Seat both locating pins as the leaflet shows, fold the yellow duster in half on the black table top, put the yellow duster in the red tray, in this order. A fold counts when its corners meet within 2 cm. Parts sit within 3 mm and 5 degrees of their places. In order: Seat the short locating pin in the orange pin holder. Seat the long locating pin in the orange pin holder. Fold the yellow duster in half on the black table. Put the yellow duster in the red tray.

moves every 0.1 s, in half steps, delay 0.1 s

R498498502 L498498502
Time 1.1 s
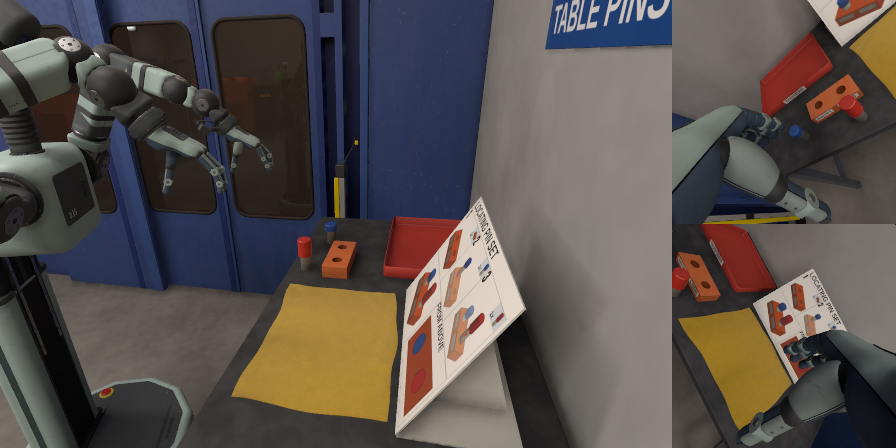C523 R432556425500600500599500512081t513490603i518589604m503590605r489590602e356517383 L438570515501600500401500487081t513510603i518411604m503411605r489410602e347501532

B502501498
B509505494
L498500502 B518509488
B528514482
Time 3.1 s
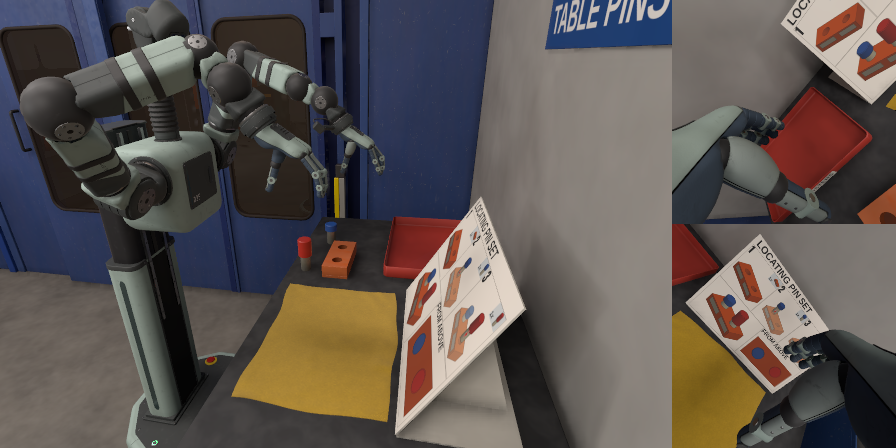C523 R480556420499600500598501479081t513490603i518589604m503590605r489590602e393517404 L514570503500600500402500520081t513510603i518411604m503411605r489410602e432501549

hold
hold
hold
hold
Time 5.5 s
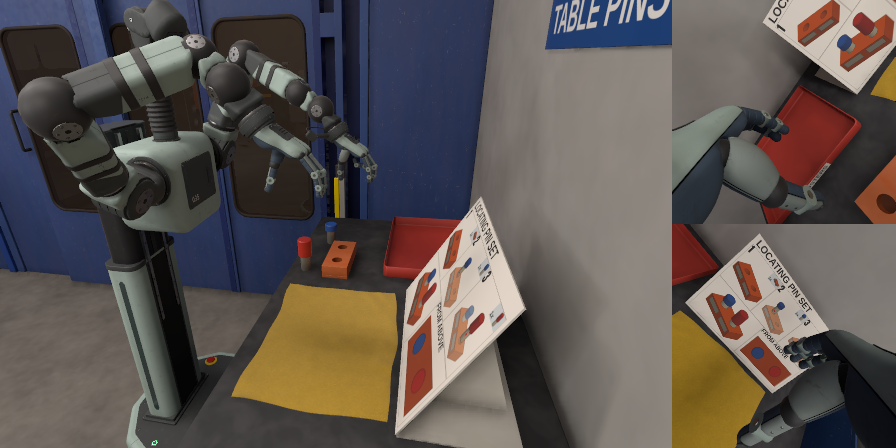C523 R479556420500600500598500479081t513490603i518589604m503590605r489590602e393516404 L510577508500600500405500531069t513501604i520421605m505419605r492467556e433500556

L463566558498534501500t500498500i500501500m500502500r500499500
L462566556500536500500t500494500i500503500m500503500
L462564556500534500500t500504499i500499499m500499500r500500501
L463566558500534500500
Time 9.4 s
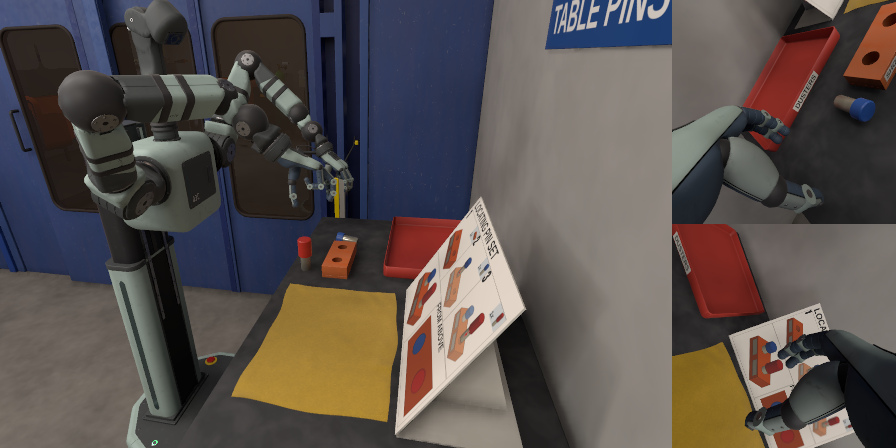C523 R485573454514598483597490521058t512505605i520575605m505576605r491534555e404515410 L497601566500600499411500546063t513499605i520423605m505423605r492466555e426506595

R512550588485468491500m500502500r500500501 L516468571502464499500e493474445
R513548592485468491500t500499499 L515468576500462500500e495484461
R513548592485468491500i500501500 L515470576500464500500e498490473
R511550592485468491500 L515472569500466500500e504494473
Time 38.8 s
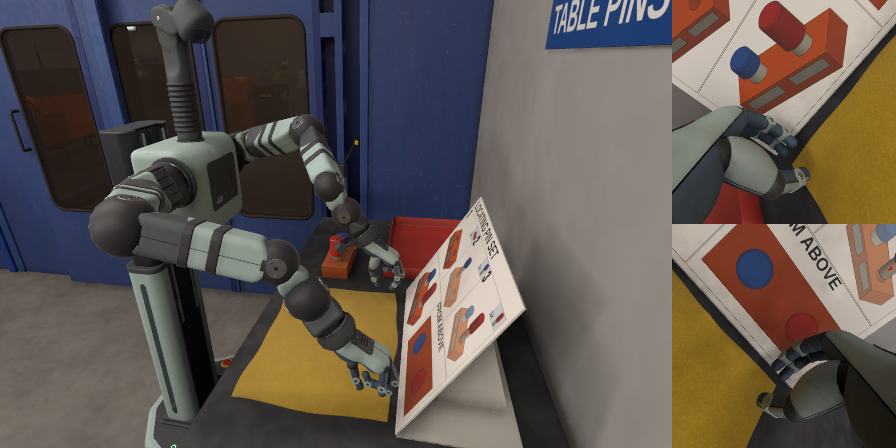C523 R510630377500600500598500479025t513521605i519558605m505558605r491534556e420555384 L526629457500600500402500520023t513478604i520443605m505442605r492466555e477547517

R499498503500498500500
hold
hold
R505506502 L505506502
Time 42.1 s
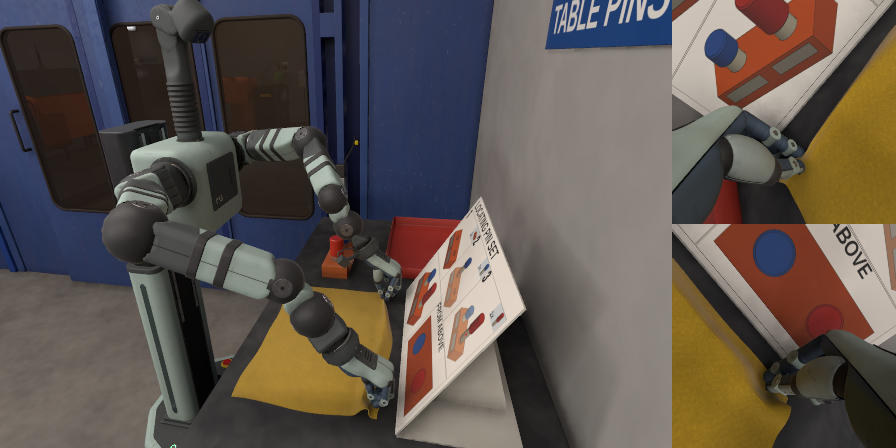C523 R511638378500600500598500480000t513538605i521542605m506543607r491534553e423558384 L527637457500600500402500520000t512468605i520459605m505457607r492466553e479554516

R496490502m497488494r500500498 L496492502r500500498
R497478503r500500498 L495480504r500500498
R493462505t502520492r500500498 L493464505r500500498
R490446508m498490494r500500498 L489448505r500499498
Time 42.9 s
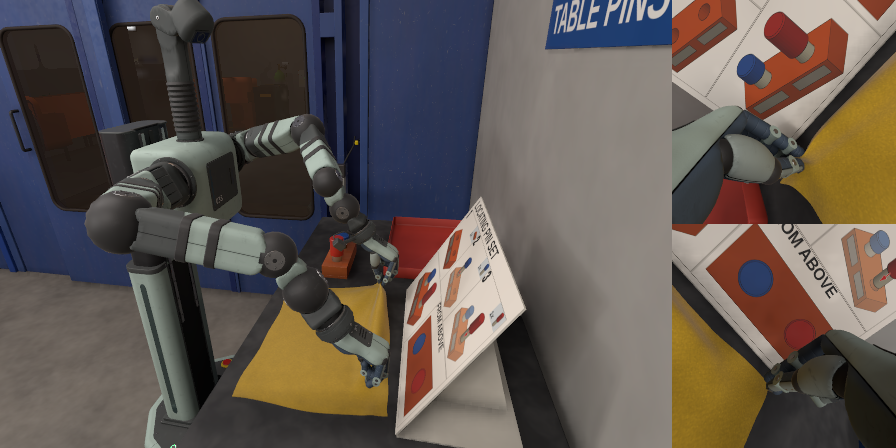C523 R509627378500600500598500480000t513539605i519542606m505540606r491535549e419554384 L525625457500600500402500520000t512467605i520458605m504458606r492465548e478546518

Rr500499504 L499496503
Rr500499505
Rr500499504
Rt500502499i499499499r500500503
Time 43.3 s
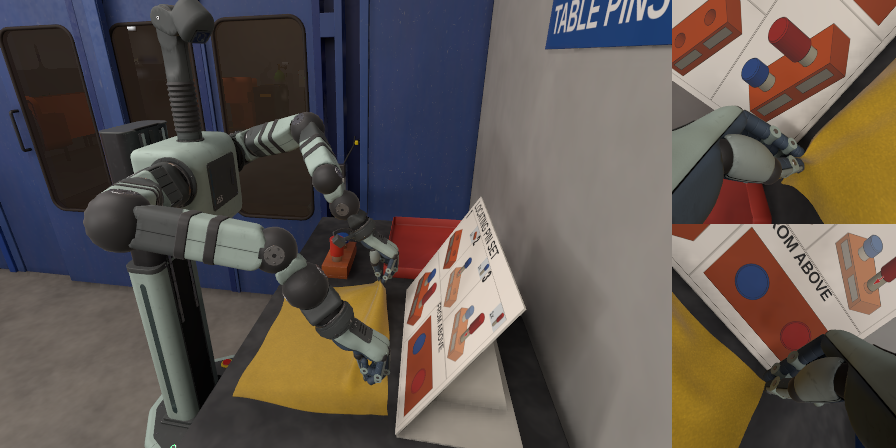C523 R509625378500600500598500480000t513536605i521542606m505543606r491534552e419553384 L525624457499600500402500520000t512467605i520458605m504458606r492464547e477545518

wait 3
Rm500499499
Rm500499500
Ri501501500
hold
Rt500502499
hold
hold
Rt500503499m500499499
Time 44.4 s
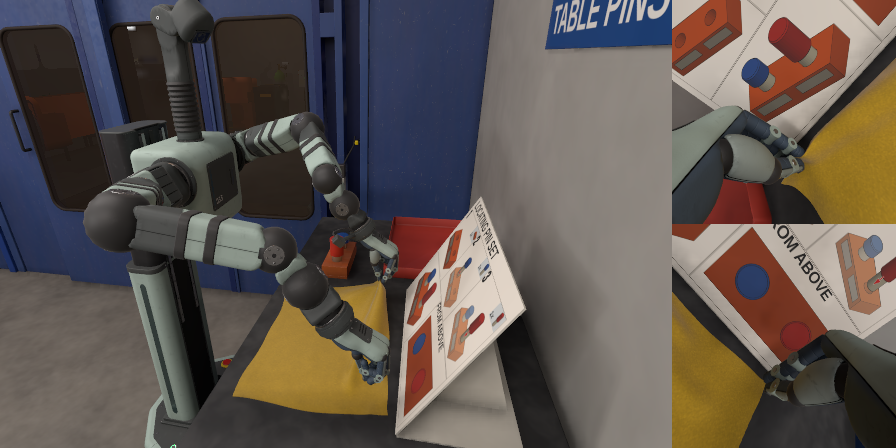C523 R509625378500600500598500480000t512535605i520540605m505542606r491534555e419553384 L525624457500600500402500520000t512467605i520458605m504458606r492464547e477545518

hold
hold
Rr500500499
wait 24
R499500503
R502504504t500500499i501506501m500502500
R504510505t500492500i501511502m500509501r500500501e512512502
R508516503t500485500i501516501m500515501r500500502
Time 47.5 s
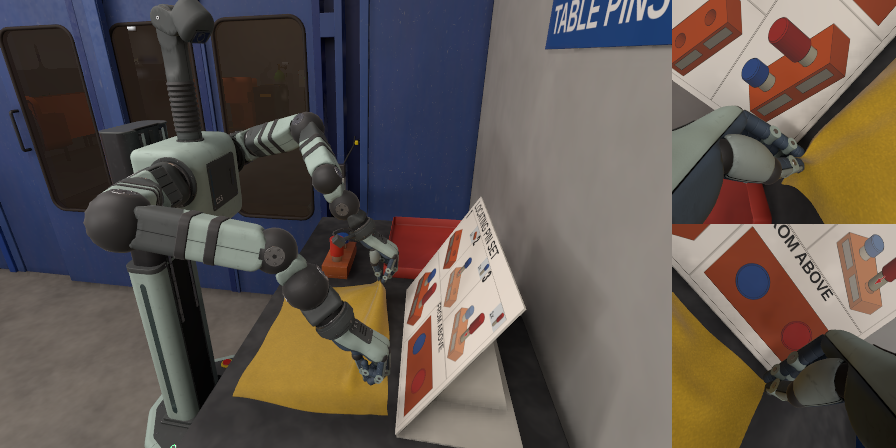C523 R509626379500600500598500480000t512535604i520541605m505542605r491534554e419553384 L525624457500600500402500520000t512467605i520458605m504458606r492464547e477545518

R510522503t500485500i501516500m500514500
R513526505i499507498
R513528505t500496500i500506499
R510528503
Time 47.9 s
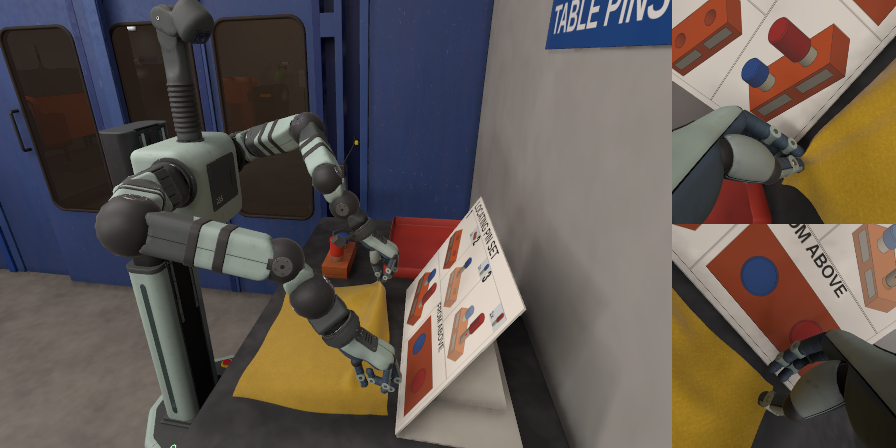C523 R512631379500600501598500480023t512521604i521556606m505557605r491534556e422556384 L525624456500600500402500520000t512467605i520458605m504458606r492464547e477545518

R503524503i500502500
R501518502t500501500
R499514503
R499512503
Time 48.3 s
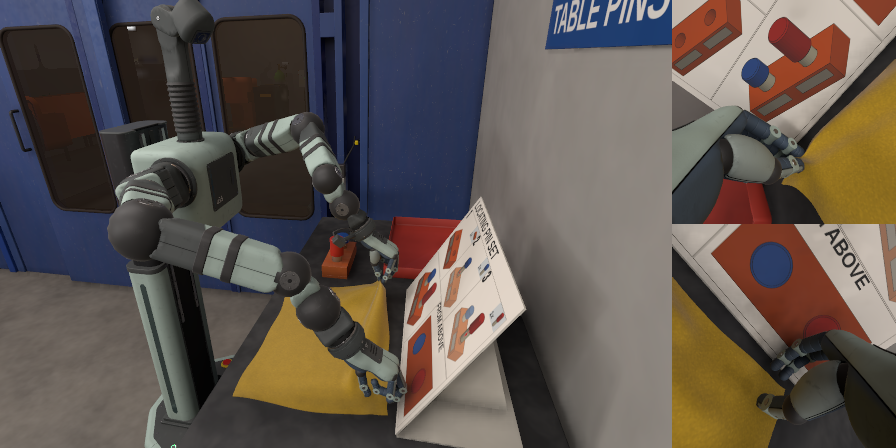C523 R513637379500600500598500480026t512520605i521558606m505558605r491534556e425558385 L525624457500600500402500520000t512467605i520458605m504458606r492464547e477545518

R499510503
R499506503
hold
Rt501500500
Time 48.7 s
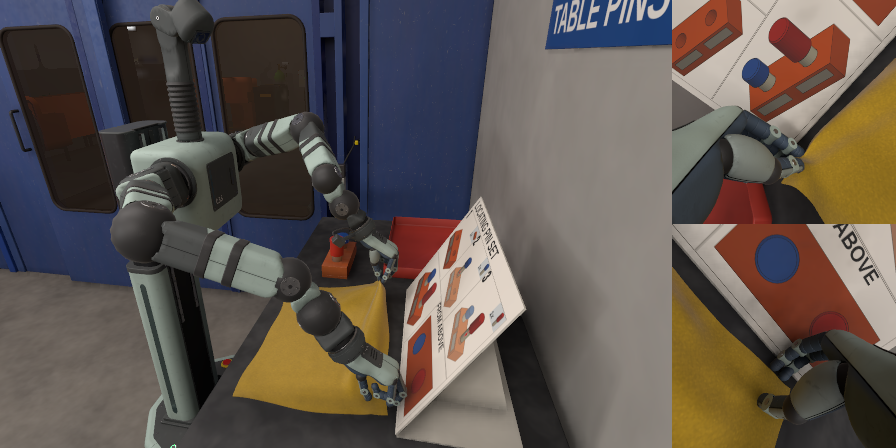C523 R514639379500600500598500480025t512521604i520558605m505557605r491534556e426559385 L525624457500600500402500520000t512467605i520458605m504458606r492464547e477545518

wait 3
R495504504t501503500i500496500m500498500
Rt501505500i500494500m500495500
R493504505
R493504505t501505500i499494500m500495500
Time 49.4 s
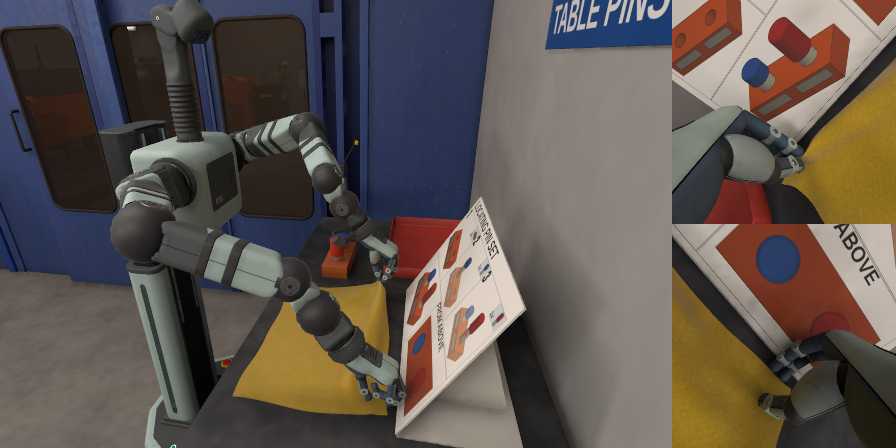C523 R513639379500600500598500480022t511521604i520555606m505556605r491534556e426559385 L525624457500600500402500520000t512467605i520458605m504458606r492464547e477546518

R493504505t501505500i499494500m500495500
R493504503i500494500m500495500
R493504503t502505500i500493499m500495500
R493504503t502505500i500493499m500495500
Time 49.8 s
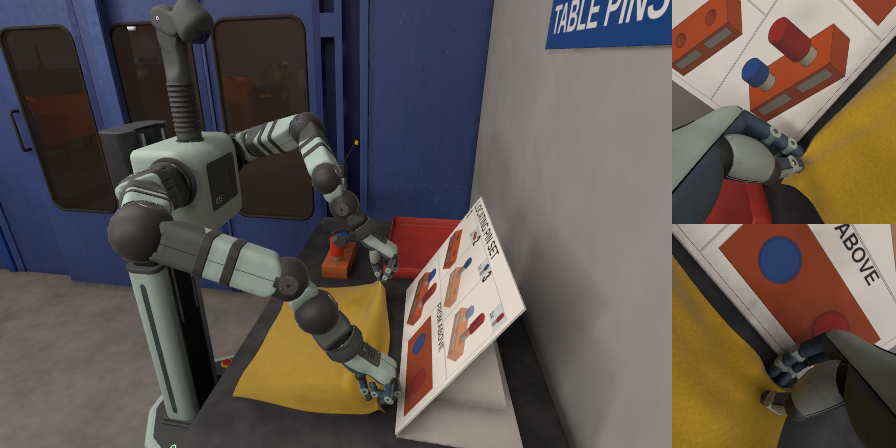C523 R513638380500600500598500480011t511525605i520549606m505549605r491534556e425558385 L525624457500600500402500520000t512467605i520458605m504458606r492464547e477546518

R493504503t502506500i500494499m500495500
R493504503t502506500i500495500m500495500
R493504503t502506500i500496499m500495500
R493504503t501507500i500496499m500494500
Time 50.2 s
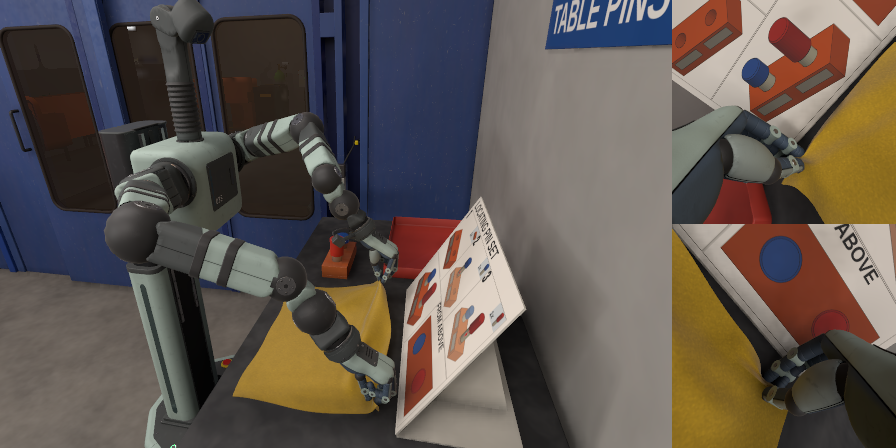C523 R512638380500600500598500480002t511529605i520542605m505545605r491534556e424558385 L525624457500600500402500520000t512467605i520458605m504458606r492464547e477545518

Rt501507499
Rt502506498i499499499m500497498
Rt502513496i498496498m499493496r500500498
Rt502517495i497494498m499491496
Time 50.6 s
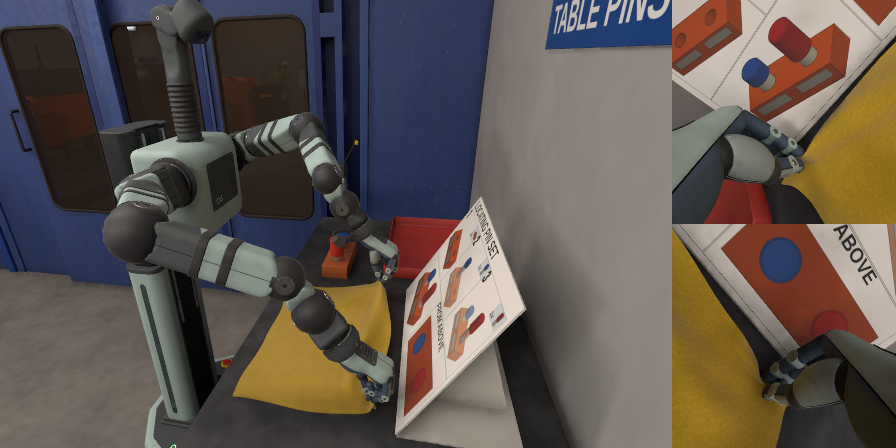C523 R512638380501600500598500480000t511530606i521540605m506542607r491534556e424558384 L525624457500600500402500520000t512467605i520458605m504458606r492464547e477545518

Rr500500497
Rt502517495i497493498m498490496
R495504504t502522492i496491497m497488494r500500498
R495502504t502523491i496491496r500500498
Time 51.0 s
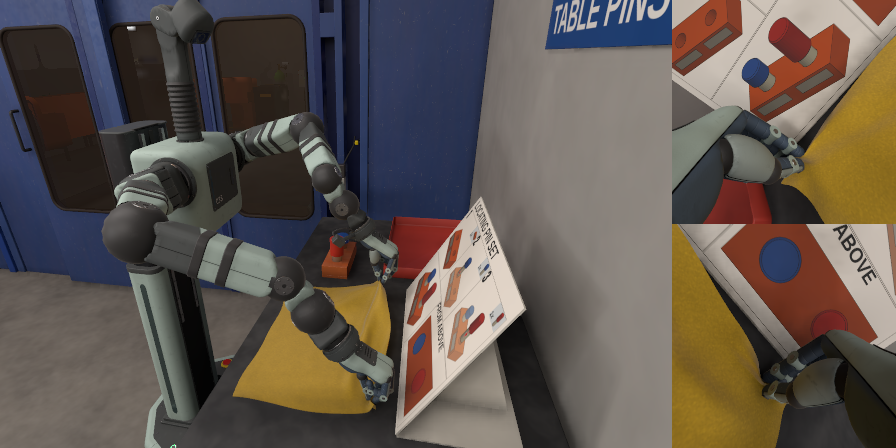C523 R511638380501600500598499480000t512531606i520540605m507542607r491534553e424558384 L525624457500600500402500520000t512466605i520458605m504458606r492464547e477545518

R494496502t503523491m498487493r500500498
R494490500r500500498
R493476503r500500498
R493460505r500501498
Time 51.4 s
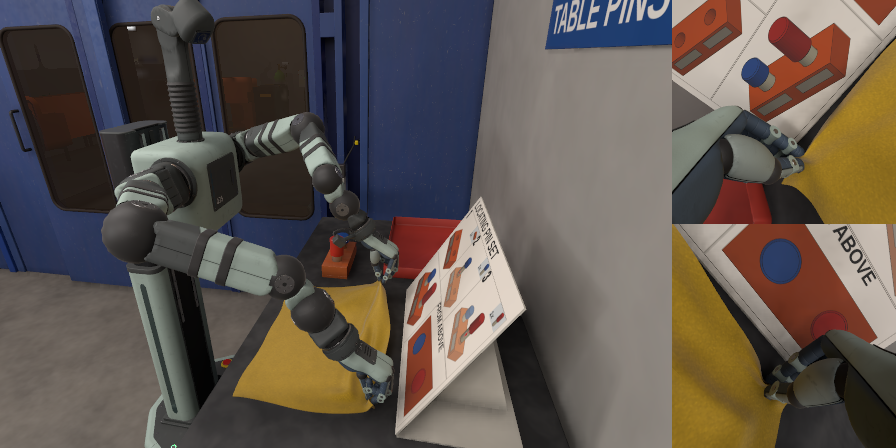C523 R511638380500600500598500480000t510532606i517541605m504541607r491534551e423558384 L525624457500600500402500520000t512466605i520458605m504458606r492464547e477545518

R492452508r500501498
R490450506r500501498
R492460506
R495474504r500501499
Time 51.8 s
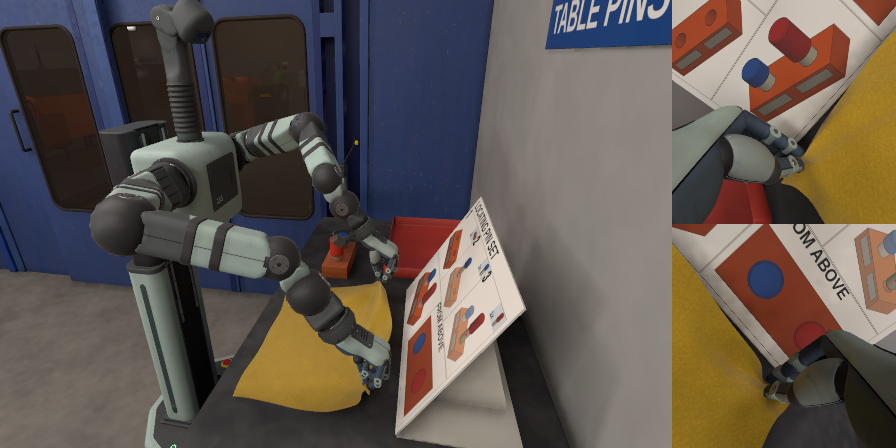C523 R510629381500600500598500480000t511532606i517541605m504542607r491535548e420554384 L525624457500600500402500520000t512466605i520458605m504458606r492464547e477545518

R497486503
hold
hold
hold
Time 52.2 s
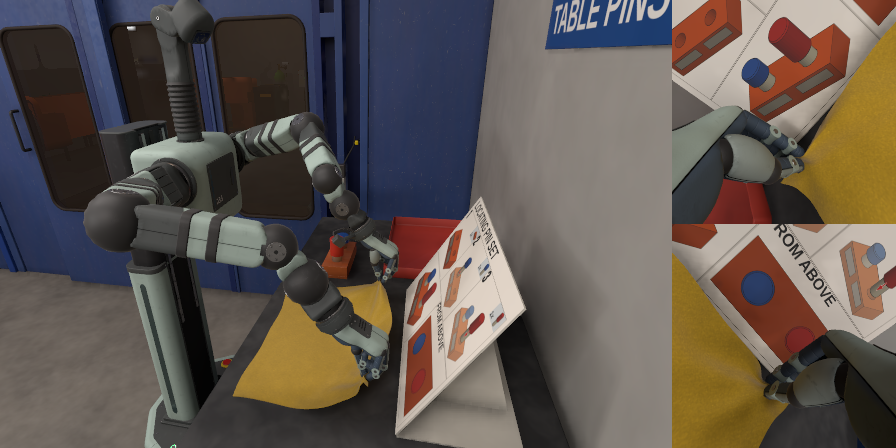C523 R509625381500600500598500480000t511532606i517541605m504542607r491536547e419553384 L525624457500600500402500520000t512466605i520458605m504458606r492464547e477545518

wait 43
R498486501499500498500 L499488503499500498500
R498472501498500496500 L499472503498500494500
R500448500497500493500 L501448502498500490500
R499424498497500488500e479492496 L500426500497500488500
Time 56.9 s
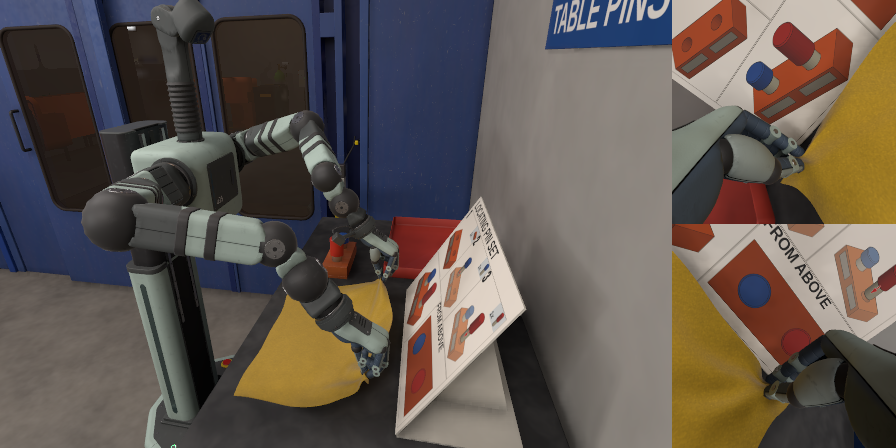C523 R509623381501600500598499480000t511532606i517541605m504542607r491536547e418552383 L525621456501600499402502520000t512466605i520458605m504458606r492464547e477544518

R500406496496500484500 L502408499497500486500
R502396495495500483500 L504398498498500484500
R503392497495500483500 L503392497498500484500
R503392497498500484500 L503392497496500484500
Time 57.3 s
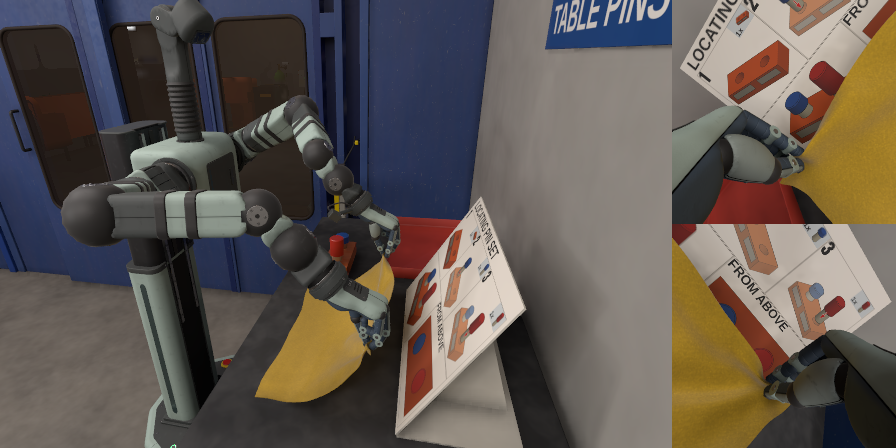C523 R510605379512599497597488480000t511532606i517540605m504541607r491536547e412550382 L526603456512599498403512520000t512466605i520458605m504458606r492464547e473533520

R502392495498500484500 L504394498495500483500
R502392495496500484500 L504394498497500482500
R500392496495500483500i500490496 L504394498497500482500e474470500
R498402496496500484500 L499402498496500484500
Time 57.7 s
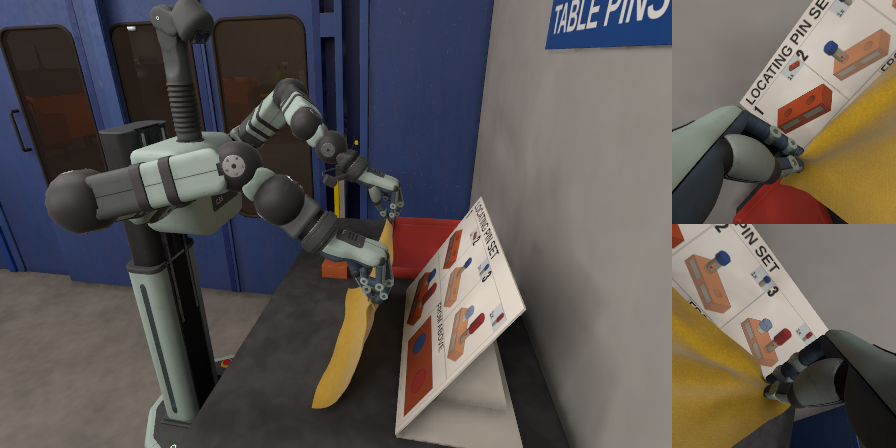C523 R512582378524597495595476481000t511532606i517540605m504541607r491536547e408545383 L528580454524597495405524520000t512466605i520458605m504458606r492464547e466523521

R483448501 L484448504
R466498507500500500500 L466500507500500500500
R456538509502500506500i496493497 L457540511502500506500
R454556510502500510500 L453556511502500510500
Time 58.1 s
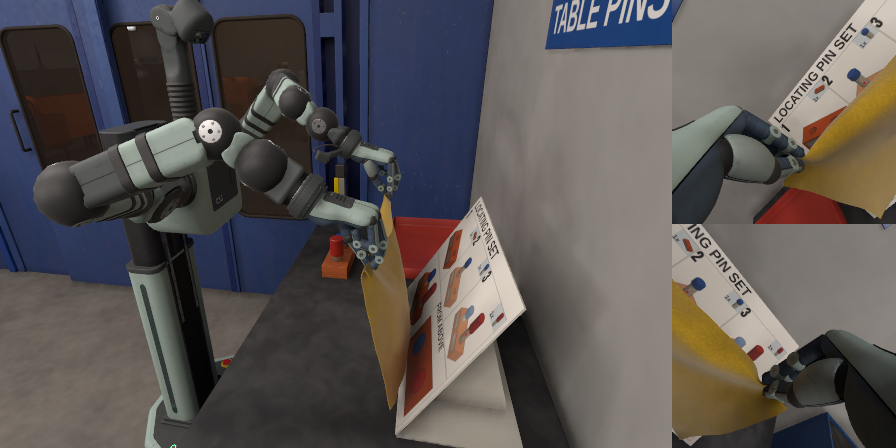C523 R509570377530595494593469481000t512532606i521538604m505541607r491536547e404543383 L525569454530595494407531519000t512466605i520458605m504458606r492464547e463518523

R453560513503500512500 L451562513503500512500
R450560514503500512500 L450560516503500512500
R448558515503500512500 L446556516503500512500
R444558517503500514500 L443558515503500514500
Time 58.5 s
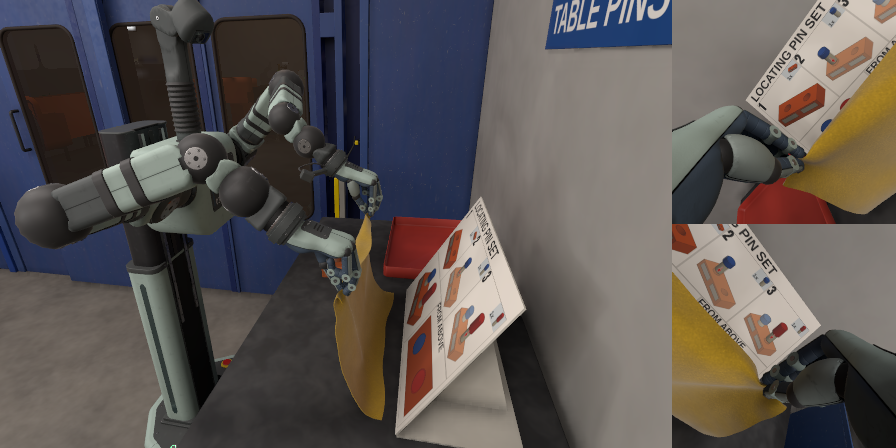C523 R499583379523597495595477480000t512532606i521538604m505541607r491536547e398551380 L515582456523597495405523520000t512466605i520458605m504458606r492464547e465519524

R443556515502500514500 L443558515503500514500
R443558515502500514500 L443558515502500514500
R443558515503500514500 L443556515502500514500e497506488
R443558515504500516500 L444556517504498516500
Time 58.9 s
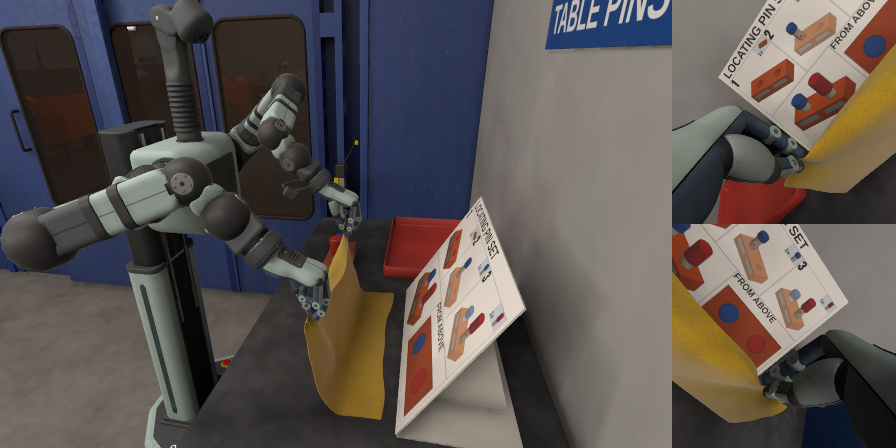C523 R487596382513599497597487480000t512532606i521538604m505541607r491536547e391559379 L502594459513599497403513520000t512466605i520458605m504458606r492464547e467522523

R445554514503500514500 L443554515503500514500
R449550512503500512500 L448552515503500514500
R461538512502500510500 L461538512502500510500
R475524508501500508500 L475524508502500506500
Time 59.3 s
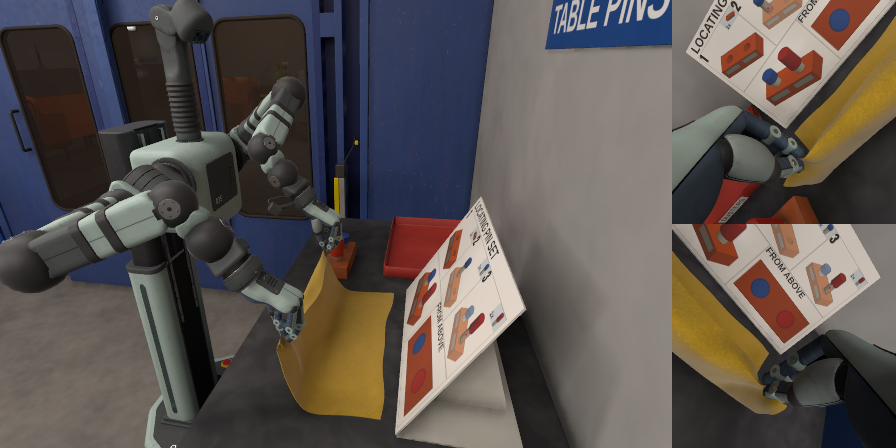C523 R475608384503600500598497480000t512532606i521538604m505541607r491536547e385568380 L491607461503600499402503520000t512466605i520458605m504458606r492464547e467524521

R487510505 L487510505
hold
hold
hold
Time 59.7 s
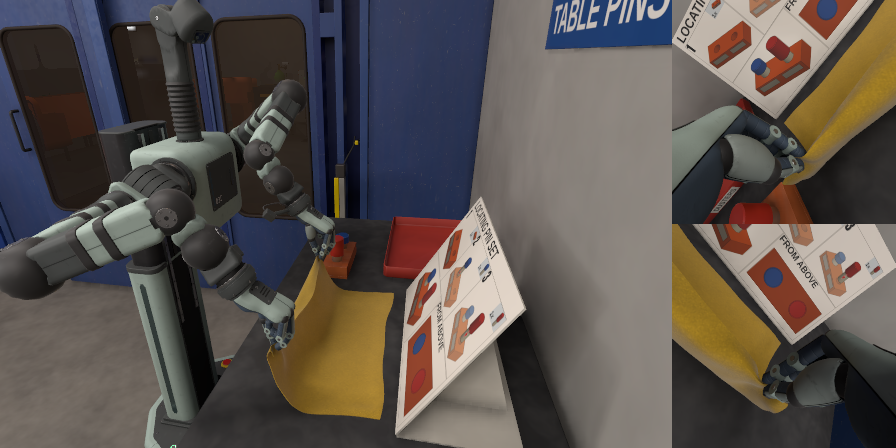C523 R471611385500600500598500480000t512532606i521538604m505541607r491536547e384570380 L487610462500600500402500520000t512466605i520458605m504458606r492464547e467525520

hold
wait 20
R507500501 L507500501
R521502498 L520502501
R539506495 L540506498498500501500
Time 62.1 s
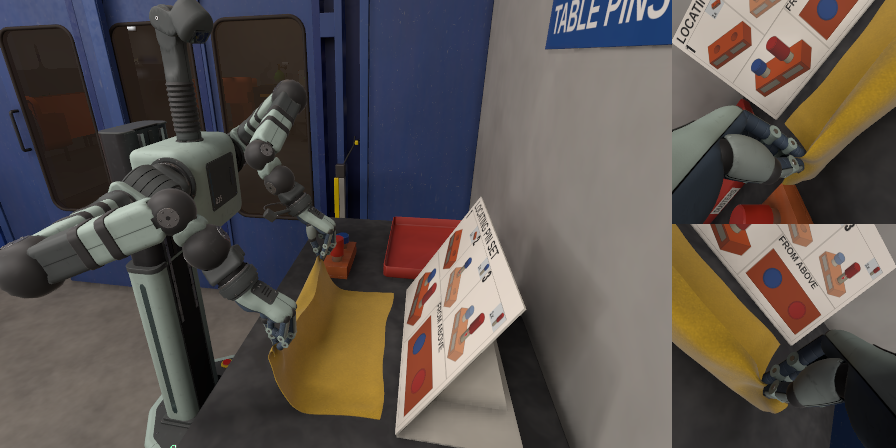C523 R473611385500600500598500480000t512532606i521538604m505541607r491536547e385569380 L488610462500600500402500520000t512466605i520458605m504458606r492464547e467525520

R555508492 L558512498
R565516490 L568516496
R567522490 L568522496
R561530490e557474502 L563530496
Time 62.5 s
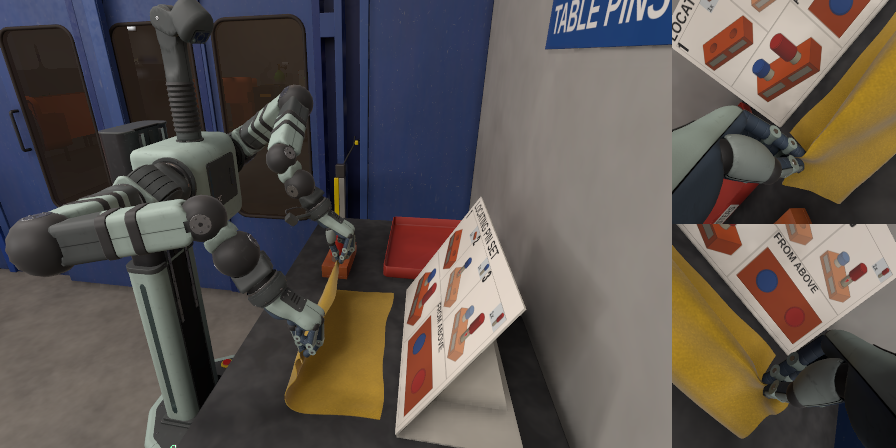C523 R485615383499600500598501480000t512532606i521538604m505541607r491536547e393560379 L501613461500600500402500520000t512466605i520458605m504458606r492464547e471529521

R555538491 L557538496
R553544491 L552546496
R551544492 L549548497
R548546491 L549548499
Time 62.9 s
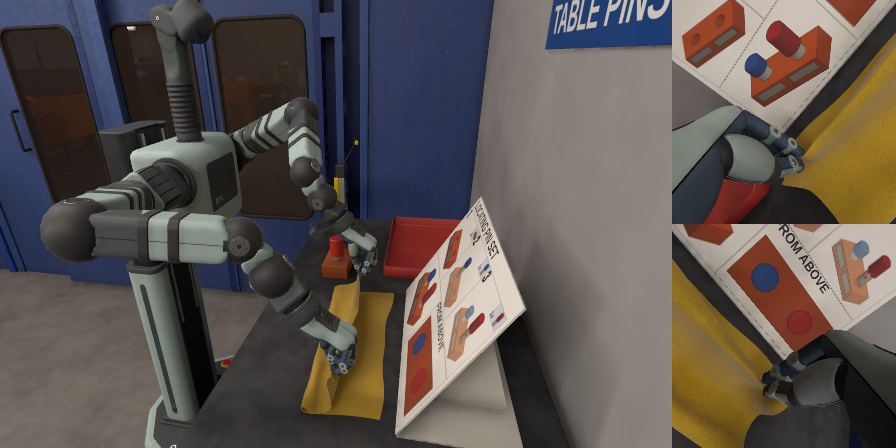C523 R498623381499600500598501480000t512532606i521539604m505541607r491536547e406555380 L514622460500600500402500520000t512466605i520458605m504458606r492464547e475536520

R546544492 L549544499
R542538491 L542538498
R536532492 L535532496
R526522494 L527522498e508540492
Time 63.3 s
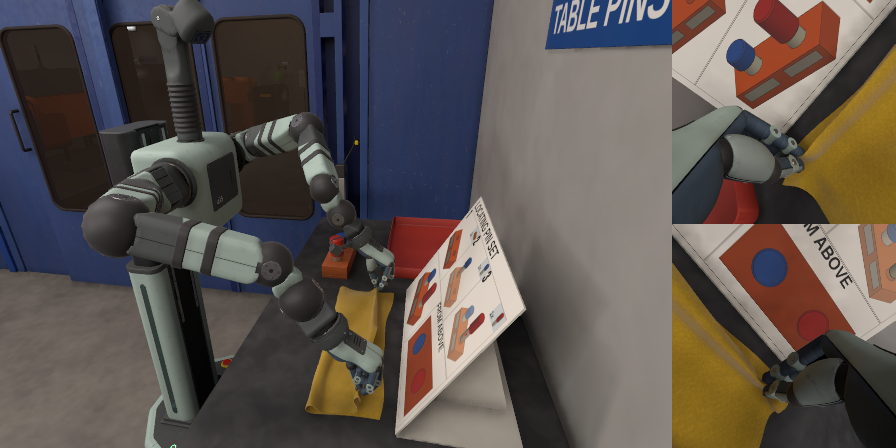C523 R508633379499600500598501480000t512532606i521539604m505541607r491536547e418555383 L524631458500600500402500520000t512466605i520458605m504458606r492464547e477545517

R516514496 L520516501e507534497
R506504498
R500500500 L502500504
hold
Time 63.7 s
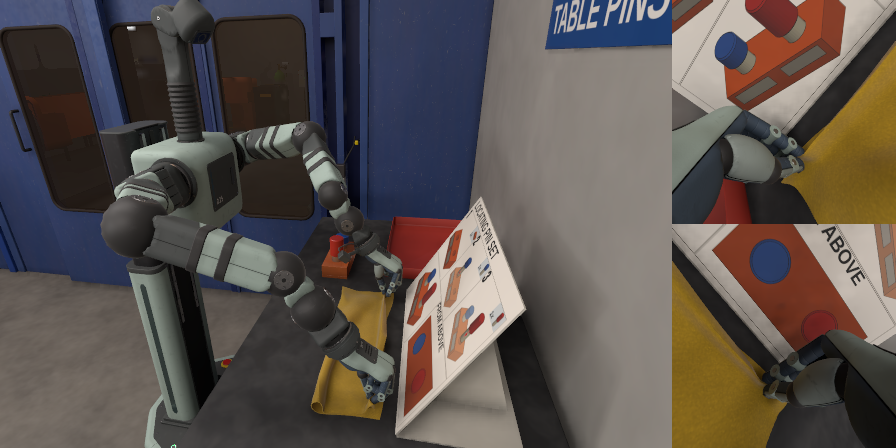C523 R511636378500600500598500480000t512532606i521539604m505541607r491536547e423556385 L528634458500600500402500520000t512466605i520458605m504458606r492464547e478551516

hold
hold
R497496499t503519493i497495498m500492495 Lt502484493i498507497m500507495
R497494499t502504497i500507501m501505498r500499503 Lt501498498i500495501m501495499r500501503
Rt501487499i500521502m501518500r500499504 L496496506t500515500i500482501m501484500r500501504
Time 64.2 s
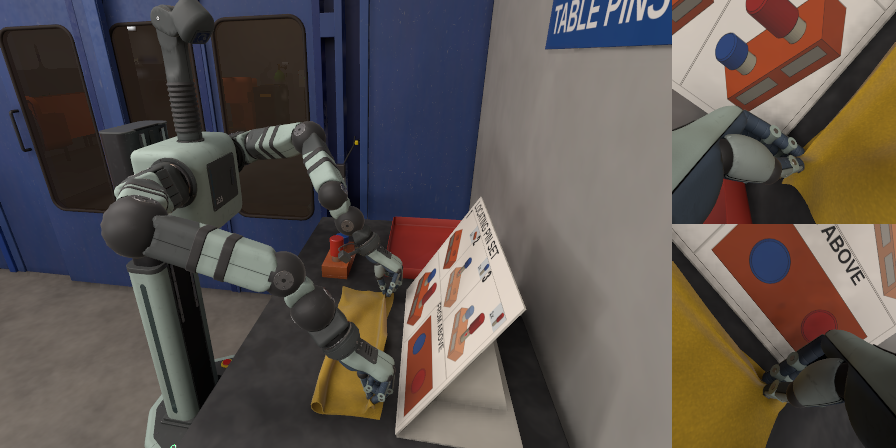C523 R511636378500600500598500480000t512532606i521539604m505541607r491536547e423556385 L528634458500600500402500520000t512466605i521458605m504458606r492464547e478551516

Rt500480499i500523501m500520499r500497506 Lt500521500i501479500m501481500r500503506
R497496503t500479500i500522499m499518499r500498506 Lt500521500i499483499m501481499r500502506
Rt500488500i499513498m499512499r500499504 L498496501t500512500i499489499r500501505
Ri499505499m499506500 Lt500504500m500494500
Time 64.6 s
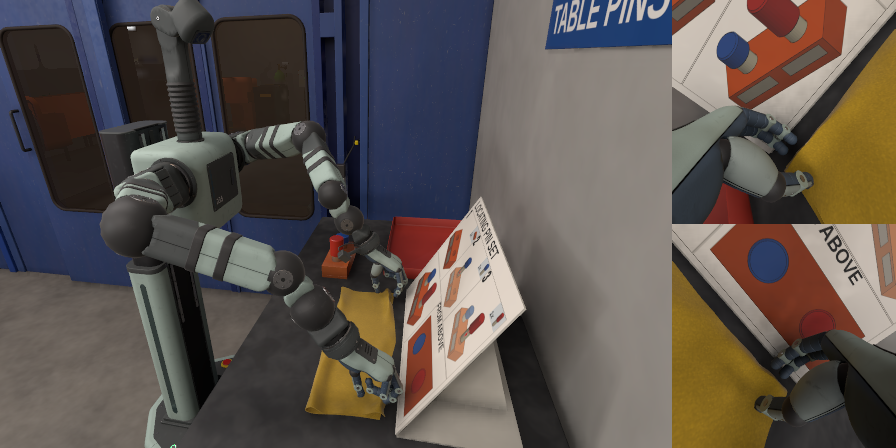C523 R511635378500600500598500480035t513515605i521563606m506562605r492533554e423556385 L528634458500600500402500520035t513485605i521438606m505437605r492467554e478551517

R499494503t500499500r500501501 L496496502t500501500r500499501
R494490502 L495492504
R491484504 L492486506
R487478505 L487476505
